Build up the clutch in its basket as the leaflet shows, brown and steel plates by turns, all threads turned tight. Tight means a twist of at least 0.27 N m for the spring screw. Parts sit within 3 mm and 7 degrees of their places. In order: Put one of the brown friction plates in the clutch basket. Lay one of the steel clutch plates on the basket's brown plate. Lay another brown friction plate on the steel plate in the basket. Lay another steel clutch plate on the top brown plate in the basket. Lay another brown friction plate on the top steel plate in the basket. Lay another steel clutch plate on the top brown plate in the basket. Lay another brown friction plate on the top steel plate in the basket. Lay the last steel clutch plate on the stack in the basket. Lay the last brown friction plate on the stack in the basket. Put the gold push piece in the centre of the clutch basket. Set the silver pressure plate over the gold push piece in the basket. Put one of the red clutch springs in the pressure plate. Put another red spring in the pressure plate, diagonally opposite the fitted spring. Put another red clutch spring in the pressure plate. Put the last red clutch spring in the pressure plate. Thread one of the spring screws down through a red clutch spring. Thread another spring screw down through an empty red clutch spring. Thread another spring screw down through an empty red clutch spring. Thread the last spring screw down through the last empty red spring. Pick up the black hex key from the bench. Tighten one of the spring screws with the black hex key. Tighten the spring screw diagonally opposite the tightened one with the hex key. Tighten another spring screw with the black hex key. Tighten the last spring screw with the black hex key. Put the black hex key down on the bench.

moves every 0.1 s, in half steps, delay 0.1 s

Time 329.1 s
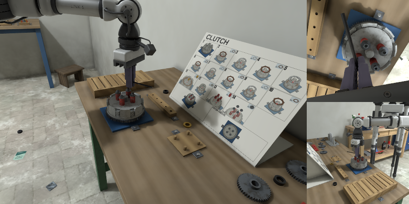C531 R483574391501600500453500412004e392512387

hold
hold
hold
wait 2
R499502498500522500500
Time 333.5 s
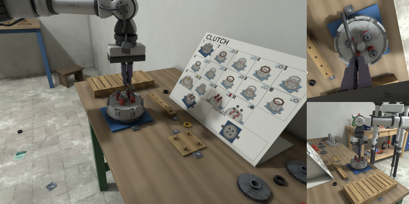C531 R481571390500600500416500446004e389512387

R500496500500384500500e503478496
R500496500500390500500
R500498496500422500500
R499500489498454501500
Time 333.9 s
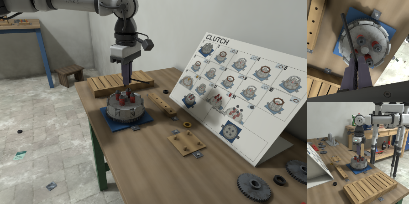C531 R481570390500600500476500403004e389509387

R499502485500466500500
R499502480500464500500e496488497
R498502479500460500500
R497502477501458502500
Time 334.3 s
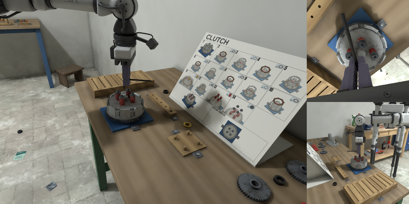C531 R480570387500600500502500400004e389507386

R498502479501458502500
R498502479500460500500
R497502481500464500500
R498504483500468500500e496488497
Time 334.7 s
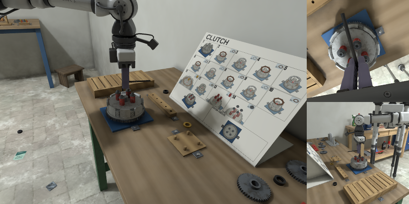C531 R480571382500600500530500405004e389506386

R499504489500480500500
R499504494500490500500
hold
hold
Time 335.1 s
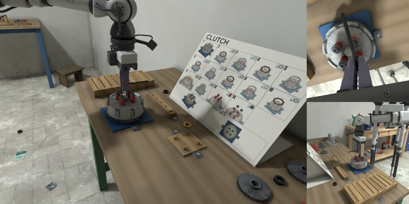C531 R480572380500600500542500409004e389505386

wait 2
R500502500
R500504500
R500506500
R500506500502500499500
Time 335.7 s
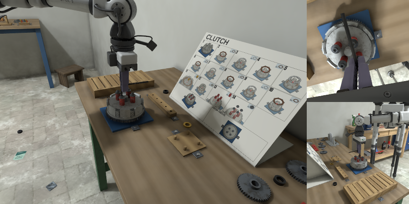C531 R480572380500600500542500409004e389505386

hold
R500504500
R500506500
hold
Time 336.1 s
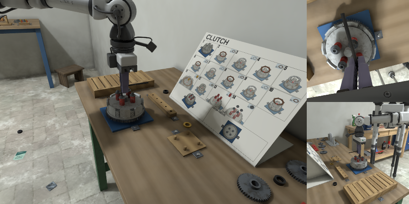C531 R480573380500600501542501409004e388506386

R500504500
hold
hold
R501502497500522500500
R503502496500544500500
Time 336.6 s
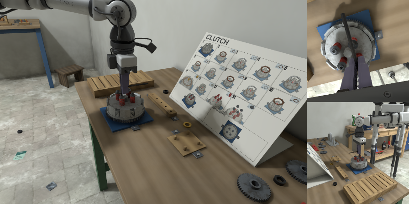C531 R480574380500600501541501409004e388506386

R502502495500558500500e501510502
R500502496500560500500
R500500496500560500500
R500500496500558500500e499512503
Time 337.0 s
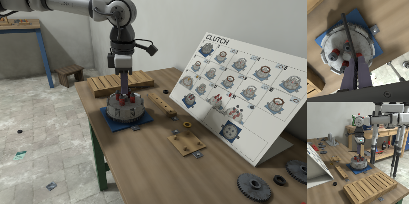C531 R480574379501600501504501400004e388509386

R500500496500558500500
R500500496500558500500e498504501
R498500496498558501500
R498500496498556501500
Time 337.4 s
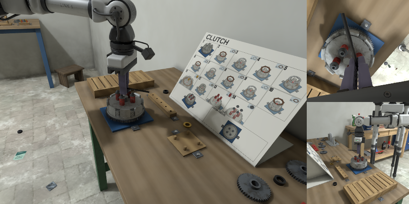C531 R480574378501600501464501407004e388510387

R498500496500556500500e496508502
R498500496500558500500
R496500497500558500500
R496500497500558500500e494508501
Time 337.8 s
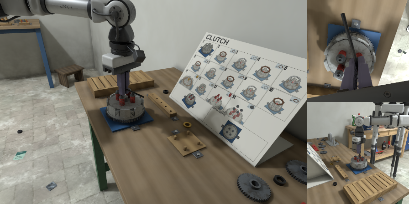C531 R479574378500600500431500428004e388512387

R496500497499558498500
R496502497500558500500
R497502499500556500500e494506501
R497502499500556500500
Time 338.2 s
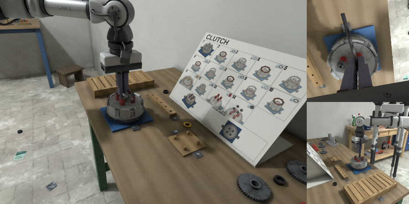C531 R478574377500600500408501461004e387514387

R496502500500558500500
R496502500500558500500e494508501
R496500500500558500500
R496500500500556500500
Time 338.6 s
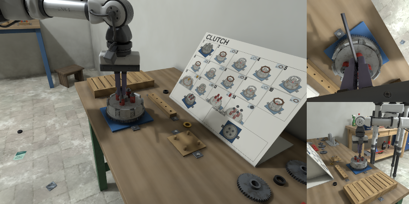C531 R477574377501600500400501499004e386515387

R502500499500484500500e500498500
hold
hold
R500500500500500500500
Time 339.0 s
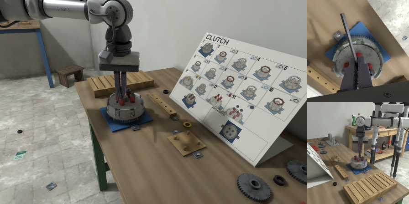C531 R478574377500600500400500497004e386515387

hold
R500500500500504500500
R498500501500516500500
R498500501500528500500
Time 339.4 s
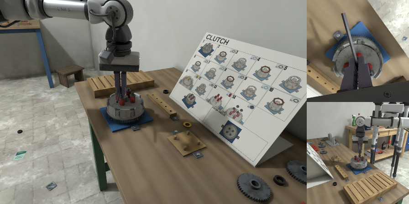C531 R477574377500600500400500501004e386515387

R497500499500534500500
R498500501500530500500
R498500501500518500500
hold
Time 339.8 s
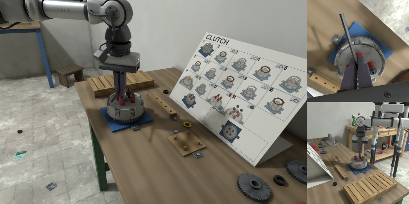C531 R477574377500600500402500519005e386517387

R500500500
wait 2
R500500500502492499500e497494499
R502500499502478499500e502492499
R502496499500478500500
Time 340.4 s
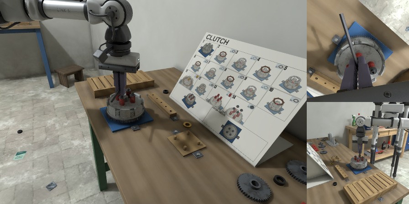C531 R477574377501600500401501513004e386516387

R502492499500486500500
R500490500
R500490500
R503490496499494503500
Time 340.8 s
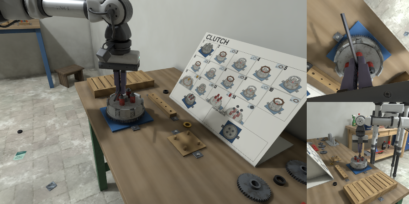C531 R477572377501600501400501507004e386515387

R504490491499488507500
R506490481500478513500
R508490476502472517500e544472498
R510494470503468519500e552472496
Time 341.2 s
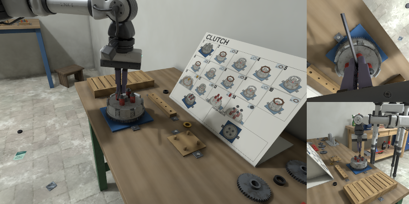C531 R478570374493600500400493493004e392512387

R510498470501466520500e554478495
R511504470501466520500
R512508471501466520500
R511512470503466519500
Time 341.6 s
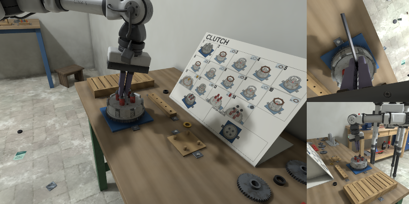C531 R480571368480598498407480470004e403508386

R510514470503466519500
R510518470501466520500
R511520470501466520500e546502493
R513524469501466520500
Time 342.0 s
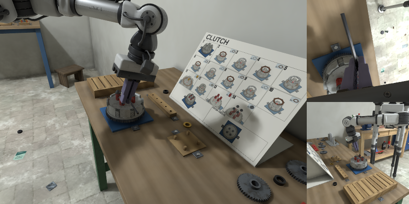C531 R483574362468594493420469449004e413509385

R511526470503466519500
R511530470500466518500
R512532467500466518500
R512538467501466520500
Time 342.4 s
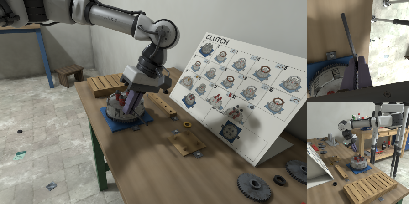C531 R485580355458590485439460432004e421513384

R513542469503468519500e542526490
R512550471502470517500e538526490
R511552477500474513500
R505548484500484509500
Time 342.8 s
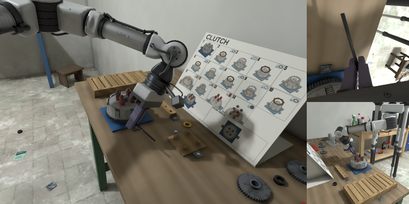C531 R487589349452584476460454421004e429518382

R503536492
R501520497500498500500
R500508500
hold
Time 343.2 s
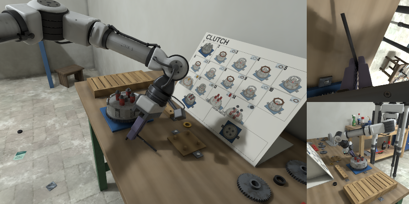C531 R487594348451583474463454419004e430522382

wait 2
R500500500
R500504500
R500508500
R500510500
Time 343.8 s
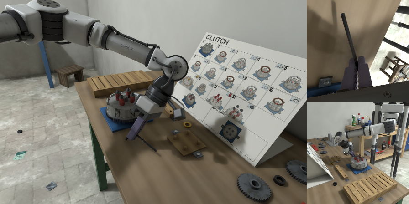C531 R487595348451583474463454419004e430522382

R500512500
R500512500
R500512500
R500510500
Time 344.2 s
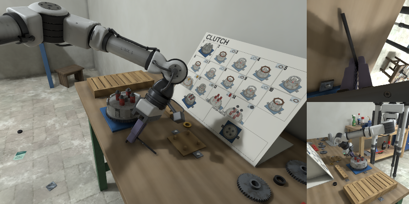C531 R487598349451583474463454419004e430524382

R500508500
R500500500
hold
hold
hold
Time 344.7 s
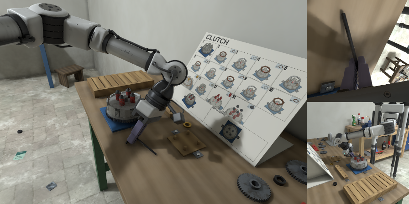C531 R487598348451583474463454419004e430524382

hold
hold
R500500500500500500510
R500500500500500500509
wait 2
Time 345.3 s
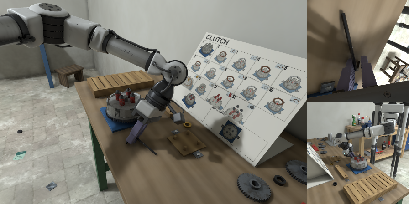C531 R487598348451583474463454419013e430524382

R501500502
R504496503
R506490504
R511482504
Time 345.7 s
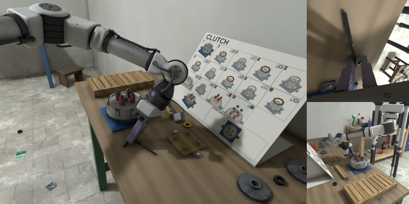C531 R488597349451583474463454419013e430524382

R513474507
R514460506
R513444507e504466496
R512424505e500456496
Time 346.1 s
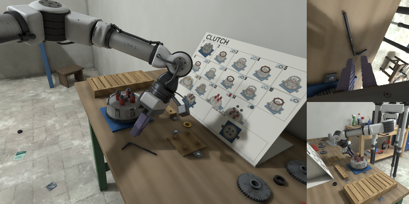C531 R491589350451583474463454419013e431520381

R509412504e504430489
R506418504e503430487
R506436504
R503464501
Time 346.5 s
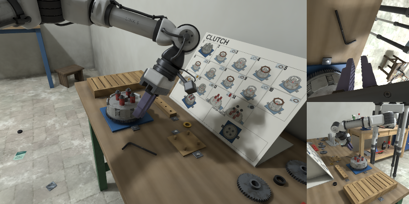C531 R492574351451584475463454419013e432508379

hold
R500498500
hold
hold
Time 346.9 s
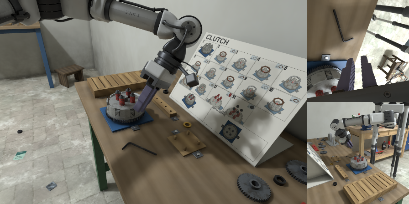C531 R492572351451583474463454419013e432508379

hold
hold
hold
hold
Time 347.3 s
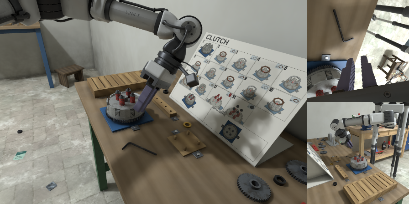C531 R492572351451583474463454419013e432508379

hold
hold
hold
hold
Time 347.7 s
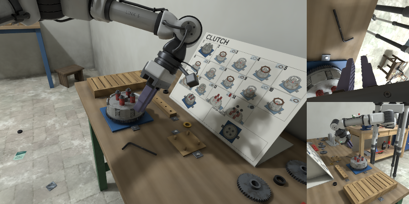C531 R492572351451583474463454419013e432508379

done
